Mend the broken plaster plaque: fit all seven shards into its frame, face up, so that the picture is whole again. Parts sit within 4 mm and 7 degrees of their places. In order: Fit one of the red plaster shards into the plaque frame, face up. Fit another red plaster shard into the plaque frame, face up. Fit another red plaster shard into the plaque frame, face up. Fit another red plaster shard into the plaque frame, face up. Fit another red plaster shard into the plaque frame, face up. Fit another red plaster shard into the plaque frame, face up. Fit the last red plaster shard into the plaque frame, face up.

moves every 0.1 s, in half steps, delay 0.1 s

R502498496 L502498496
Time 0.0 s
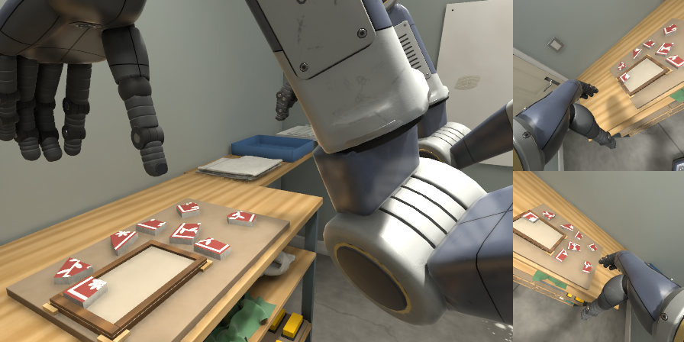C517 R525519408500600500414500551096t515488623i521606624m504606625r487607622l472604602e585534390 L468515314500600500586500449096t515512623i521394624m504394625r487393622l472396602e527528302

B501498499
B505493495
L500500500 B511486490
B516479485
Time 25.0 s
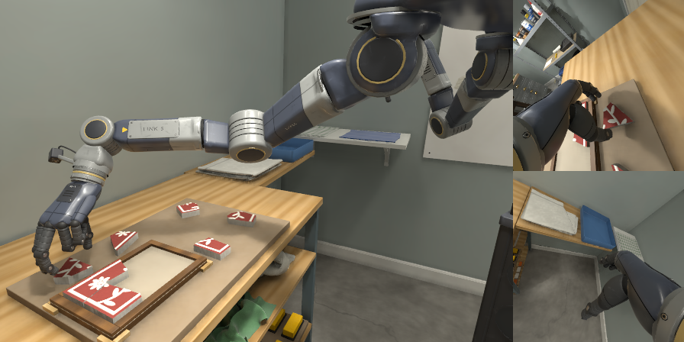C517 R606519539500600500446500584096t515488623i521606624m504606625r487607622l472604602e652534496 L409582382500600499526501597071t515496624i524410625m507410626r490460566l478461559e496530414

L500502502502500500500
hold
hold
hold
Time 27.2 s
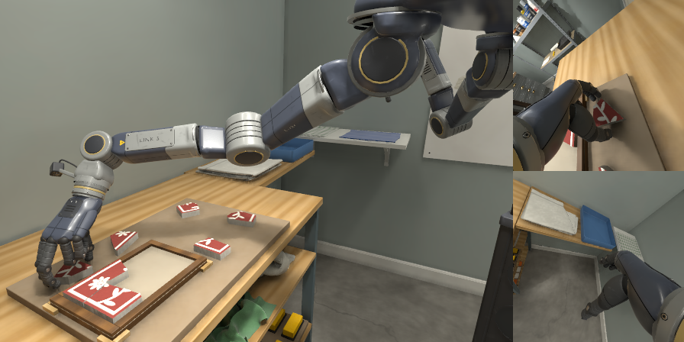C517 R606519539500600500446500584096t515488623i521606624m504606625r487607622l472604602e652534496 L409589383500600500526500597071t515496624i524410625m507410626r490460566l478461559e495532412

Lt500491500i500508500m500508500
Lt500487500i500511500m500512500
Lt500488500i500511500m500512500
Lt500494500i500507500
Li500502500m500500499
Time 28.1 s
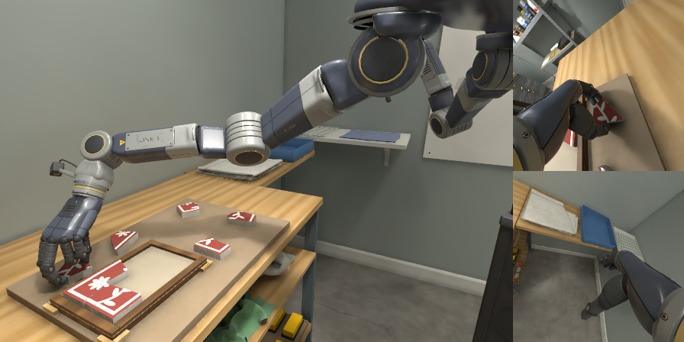C517 R606519539500600500446500584096t515488623i521606624m504606625r487607622l472604602e652534496 L409589383500600500526500597048t515484624i524419626m506423625r490460563l479461557e495532412

Ll501500498
Lr500500497l500500498
Lm500507499l500500498
Lt501482497i499511499r500499497l500500498
L504492498e498492506
L504482498r500499498l500499498
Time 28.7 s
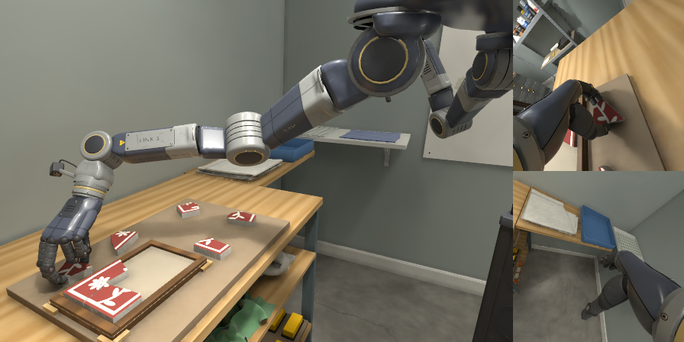C517 R606519539500600500446500584096t515488623i521606624m504606625r487607622l472604602e652534496 L409588383500600500526500597048t515485624i524420625m506424625r490460559l479460553e495531413

L504468500500506500500
L510456498500520500500
L516452495500538500500t502482497r500499499l500499499
L524456491498556500500
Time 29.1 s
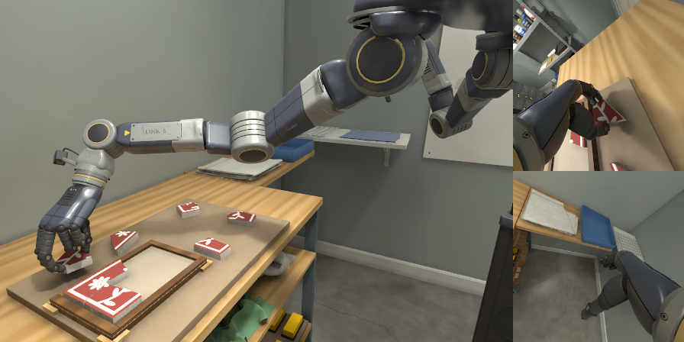C517 R606519539500600500446500584096t515488623i521606624m504606625r487607622l472604602e652534496 L410580383500600500541500591048t515485624i524420625m506424625r490459557l478459552e500533418

L530470491496568500500
L532486489496574498500r500499499l500499499e553534520
L532494487496578498500e540530511
L532498487496580498500
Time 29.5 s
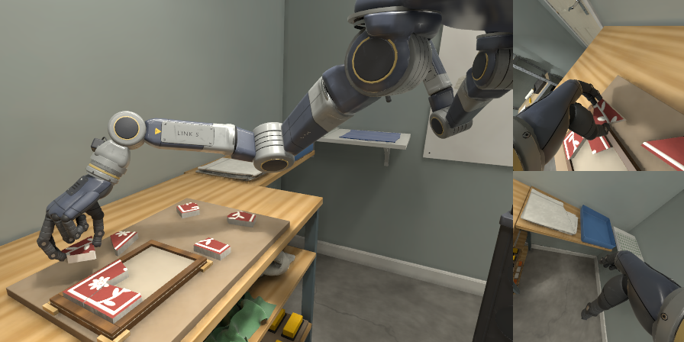C517 R606519539500600500446500584096t515488623i521606624m504606625r487607622l472604602e652534496 L417576381500600497582502557048t515485624i524420625m506424625r490458556l478458551e511540422

L530500489494578498500
L530500491496578496500
L532500489496580494500
L532498489496580494500
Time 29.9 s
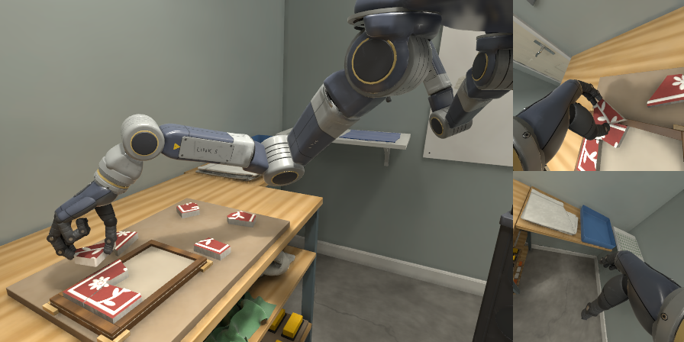C517 R606519539500600500446500584096t515488623i521606624m504606625r487607622l472604602e652534496 L422576379500600494600501509048t515485624i524420625m506424625r490458556l478458551e513545419

L532500489498578494500
L530500491498578494500e467498461
L530500491498580492500e461492461
L530498491496580490500e459490457
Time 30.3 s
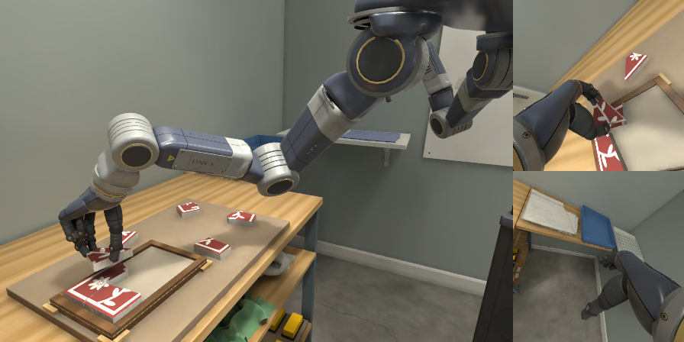C517 R606519539500600500446500584096t515488623i521606624m504606625r487607622l472604602e652534496 L430576377499600490583496445047t515485624i524420625m506424625r490458556l478458551e507547408

L532500489496578490500e463492455
L532500489498578490500e465490455
L534500489498578490500e467488455
L532500489496578488500e469484465
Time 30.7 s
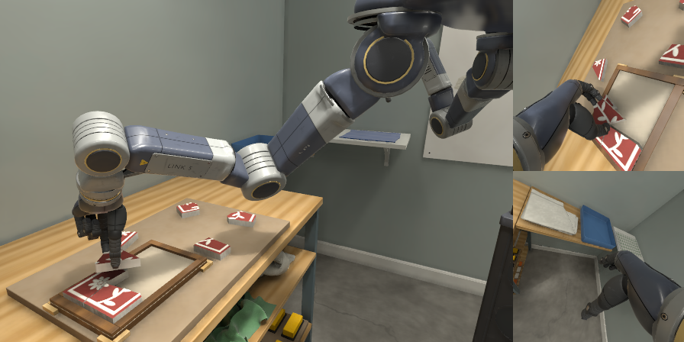C517 R606519539500600500446500584096t515488623i521606624m504606625r487607622l472604602e652534496 L436576374499599488538489408047t515485624i524420625m506424625r490458556l478458551e499546398

L528500487496570490500e458450507
L524502491498556492500e453422541
L520504499498546492500e463426539
L516510499498534494500e481458519
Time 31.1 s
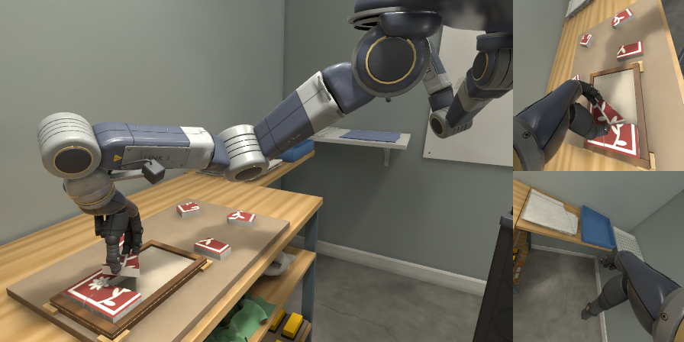C517 R606519539500600500446500584096t515488623i521606624m504606625r487607622l472604602e652534496 L441577373499599486494486401047t515484624i524420625m506424625r490458556l478458551e491533403

L512514498498522496500e492486506
L506512498e498498502
hold
L502498500500500500500
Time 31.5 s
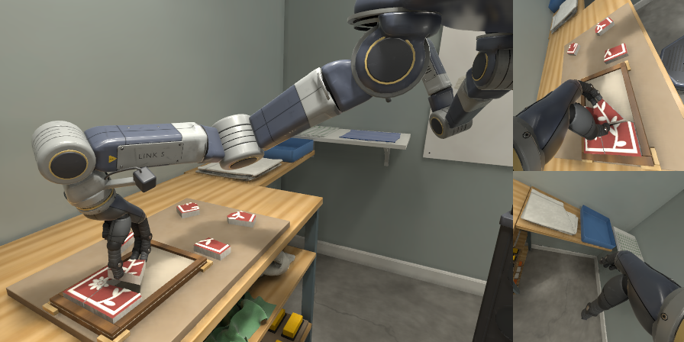C517 R606519539500600500446500584096t515488623i521606624m504606625r487607622l472604602e652534496 L442579372499599485484485402047t515484624i524420625m506424625r490458556l478458551e490532403

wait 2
L500500500500498498500
L498504502
L500504500
L502504500
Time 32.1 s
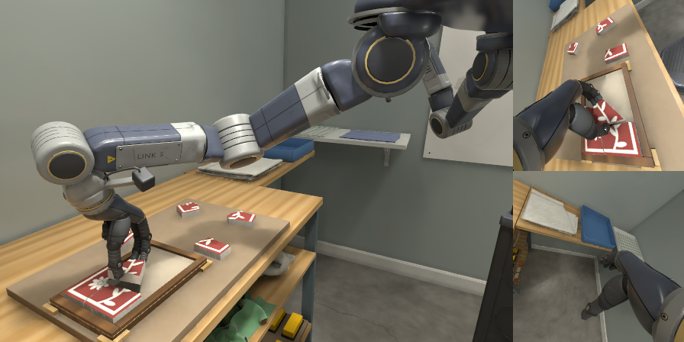C517 R606519539500600500446500584096t515488623i521606624m504606625r487607622l472604602e652534496 L442580373500599485484485402047t515484624i524420625m506424625r490458556l478458551e490531403

L502506498
L502506498
L502506498
L500508498
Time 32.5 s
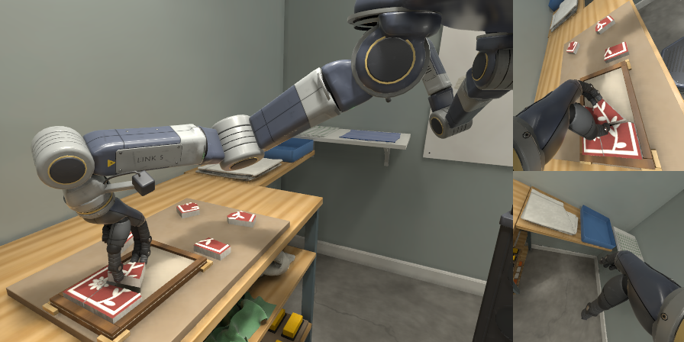C517 R606519539500600500446500584096t515488623i521606624m504606625r487607622l472604602e652534496 L442581373500599485484485402047t515484624i524420625m506424625r490458556l478458551e490532403

L500510498
L502508498
L502506498
L500504500
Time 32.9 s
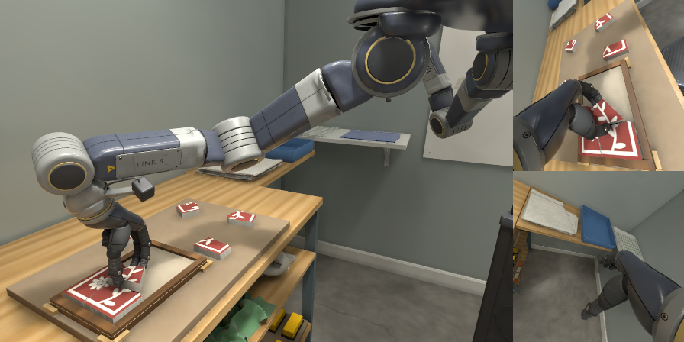C517 R606519539500600500446500584096t515488623i521606624m504606625r487607622l472604602e652534496 L442584373500599485484485402047t515484624i524420625m506424625r490458556l478458551e490533402

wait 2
L502498498
hold
Lt502487498i499508499m500505499r500499500
Lt501496500i500503500m500502500r500499500
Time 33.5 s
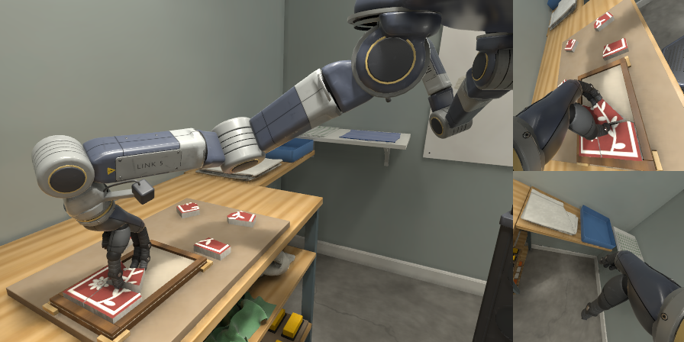C517 R606519539500600500446500584096t515488623i521606624m504606625r487607622l472604602e652534496 L441584373500599485484485402048t515485624i524420625m506424625r490458556l478458551e490533402

Lt500501500i500499500m500499500r500501500
Lt500502500i500498500m500498500r500501500
Lt500503500i500497500m500496500
Lt500503500i500496500m500496500
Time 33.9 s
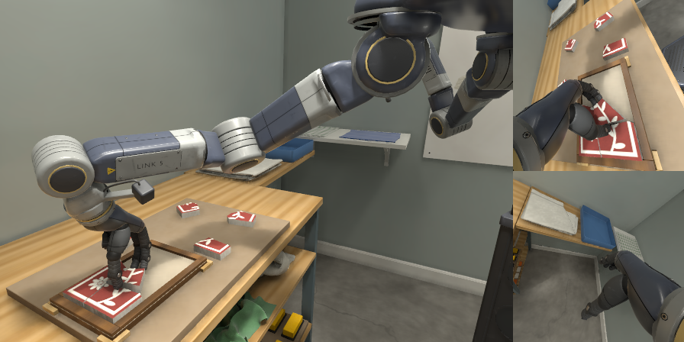C517 R606519539500600500446500584096t515488623i521606624m504606625r487607622l472604602e652534496 L441584373500599485484485402052t515487624i524418625m506421625r490458556l478458551e490533402

Li500498500m500496500r500501502l500501501
Li500501500m500497500r500501506l501503503
Li500501500l500501504
Li500501500r500501503l501501506
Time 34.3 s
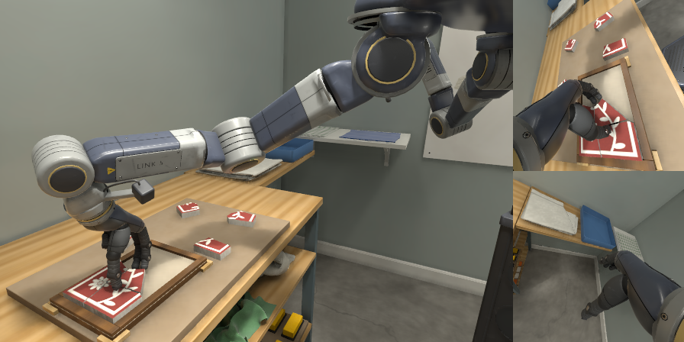C517 R606519539500600500446500584096t515488623i521606624m504606625r487607622l472604602e652534496 L441584373500599485484485402057t515489624i524416625m506417625r490459561l478460553e490533402

Lr500500502l501501505
Lr500500502l501501504
Lr500500502
Lr500500502
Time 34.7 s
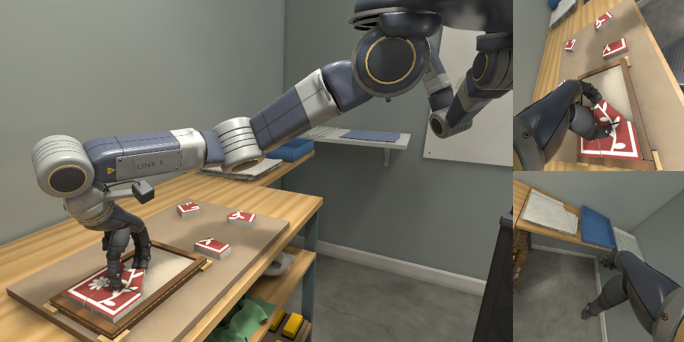C517 R606519539500600500446500584096t515488623i521606624m504606625r487607622l472604602e652534496 L441584373500599485484485402058t515490624i524417625m506417625r491459563l479461559e490533402

L502498494r500500502l500500501
L500498492
L500498494r500500502
hold
L502500498
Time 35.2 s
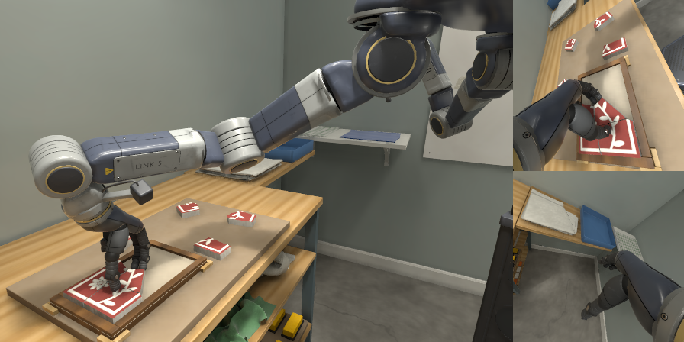C517 R606519539500600500446500584096t515488623i521606624m504606625r487607622l472604602e652534496 L441584372500599485484485402058t515490624i524416625m506417625r491460566l479461560e490533401

hold
hold
hold
L502486502t500504500i500496500m500495500
L504474506
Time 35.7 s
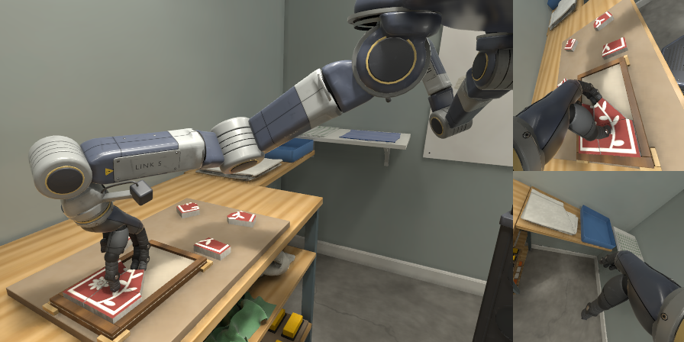C517 R606519539500600500446500584096t515488623i521606624m504606625r487607622l472604602e652534496 L441584372500599485484485402058t515490624i524416625m506417625r491460566l479461560e490533401

L512462514500502500500t500504500e499480524
L523458527502504500500m500499500e499460546
L538472551504506498500e512458568
L552490570504510498500e531470579
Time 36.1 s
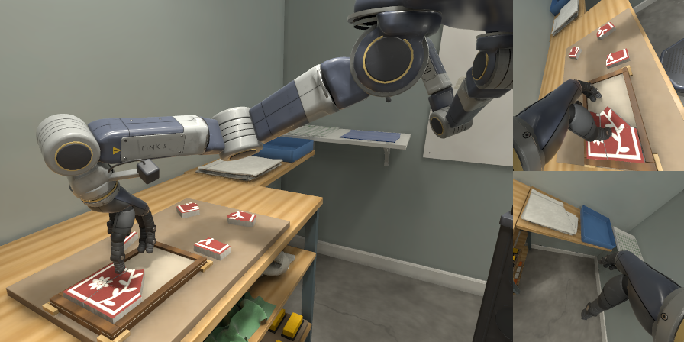C517 R606519539500600500446500584096t515488623i521606624m504606625r487607622l472604602e652534496 L446576379500599487481487403066t515494624i524413625m506412625r491460566l479461560e491526411

L561498582504512498500e545478583
L563498586506510498500e553482578
L561498586506510498500e554472574
L561498584506512498500e554454572
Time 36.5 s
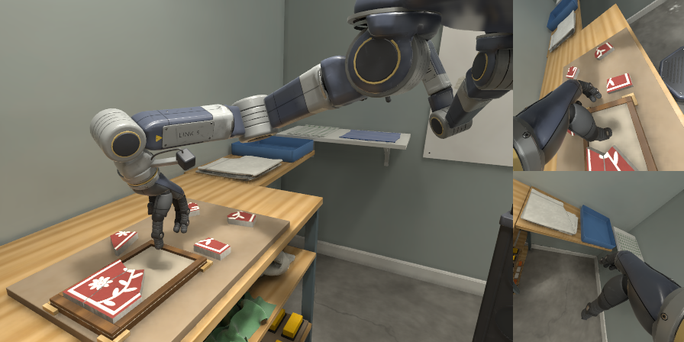C517 R606519539500600500446500584096t515488623i521606624m504606625r487607622l472604602e652534496 L459576398499600490473490404066t515494624i524413625m506412625r491460566l479461560e502521428

L561498586506512498500e554438568
L561498586506512498500e556428562
L561498586506512498500e562436554
L563500586506512498500e571462546
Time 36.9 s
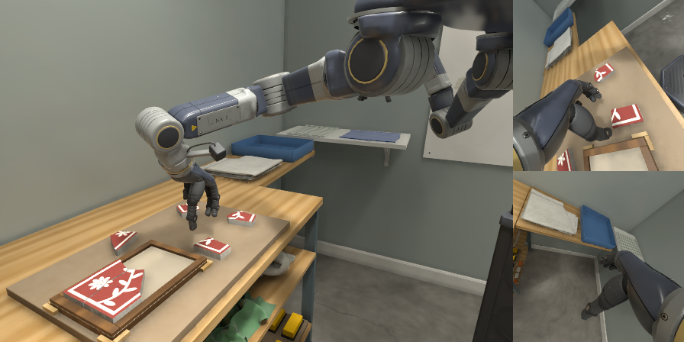C517 R606519539500600500446500584096t515488623i521606624m504606625r487607622l472604602e652534496 L470576415500600494465494406066t515494624i524413625m506412625r491460566l479461560e511510439

L561502586506512498500e575482538
L559506584506512500500e577486532
L554514574506510500500
L546520563504508500500
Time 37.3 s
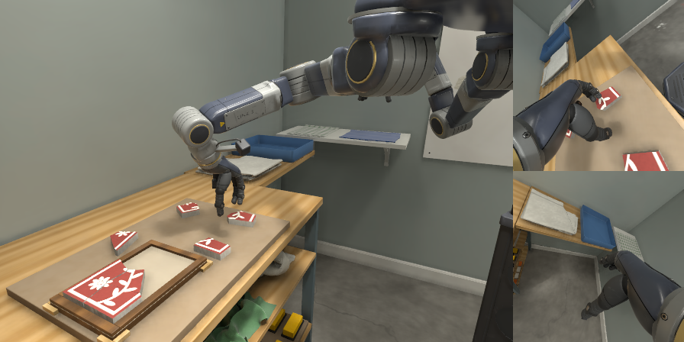C517 R606519539500600500446500584096t515488623i521606624m504606625r487607622l472604602e652534496 L485578436500600498456499410066t515494624i524413625m506412625r491460566l479461560e531504449

L529522543502506500500
L517520523
L508512508
L502504500502500500500
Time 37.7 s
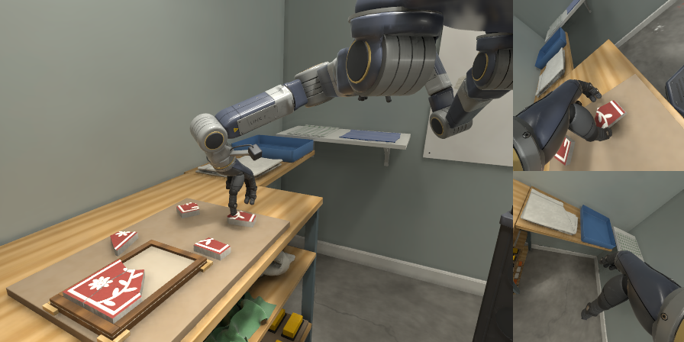C517 R606519539500600500446500584096t515488623i521606624m504606625r487607622l472604602e652534496 L490582443500600499454499411066t515494624i524413625m506412625r491460566l479461560e537505450

hold
hold
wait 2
L498498498
L498500496
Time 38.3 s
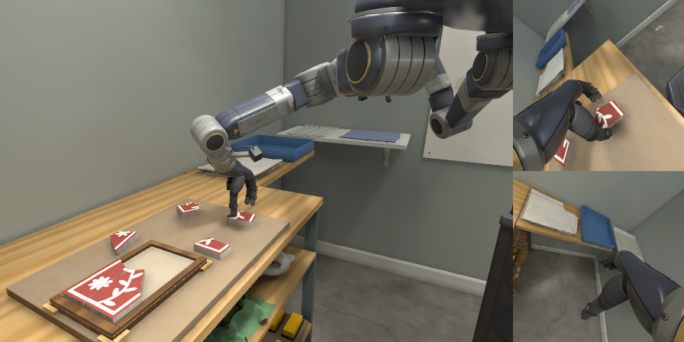C517 R606519539500600500446500584096t515488623i521606624m504606625r487607622l472604602e652534496 L490582443500600500454500411066t515494624i524413625m506412625r491460566l479461560e537505450

L498500496
hold
hold
L500510498
L500522498e494504498
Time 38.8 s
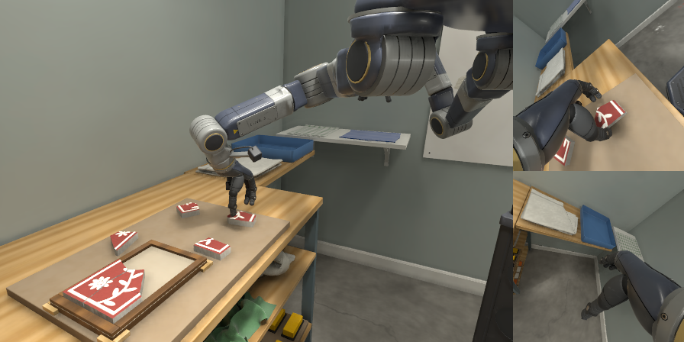C517 R606519539500600500446500584096t515488623i521606624m504606625r487607622l472604602e652534496 L489582442500600500454500411066t515494624i524413625m506412625r491460566l479461560e537506450

L500526498
L502524498
L502518498
L500508498
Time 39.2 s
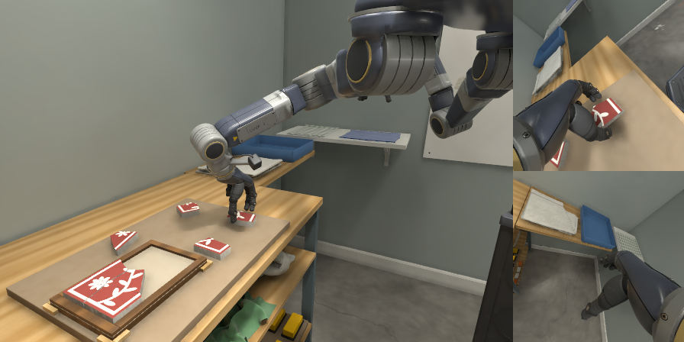C517 R606519539500600500446500584096t515488623i521606624m504606625r487607622l472604602e652534496 L490588442500600499454499411066t515494624i524413625m506412625r491460566l479461560e536508450

L500502498
hold
hold
Lt500492500i500508500m500508500
Lt500488500i500512500m500512500
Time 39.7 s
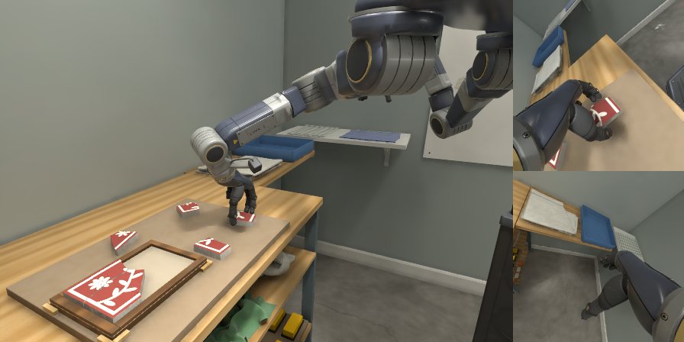C517 R606519539500600500446500584096t515488623i521606624m504606625r487607622l472604602e652534496 L489589443500600500454500411064t515493624i524414626m506414625r491460566l479461560e536508450

Lt500488500i500511500m500512500
Lt500490500i500506500
Lt500502500i500501500m500501500
Lt500495499i500503499m500503499r499500499l500500499
Lt501488498i499506499m500506498r500500497l500500497
Lt501482497i499508499m500508498l501500497
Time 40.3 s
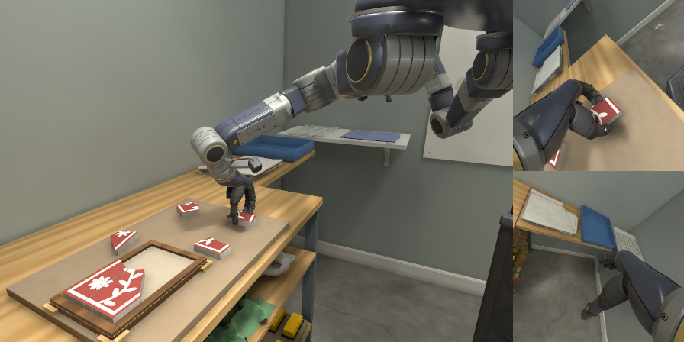C517 R606519539500600500446500584096t515488623i521606624m504606625r487607622l472604602e652534496 L489588443500600500454500411047t515485624i524424625m506423625r490460566l479461559e536508450

Lr500500497
Lt501482497i499509499m500510498r500500497l501499498
Ll501500498
Lr500500497l500500498
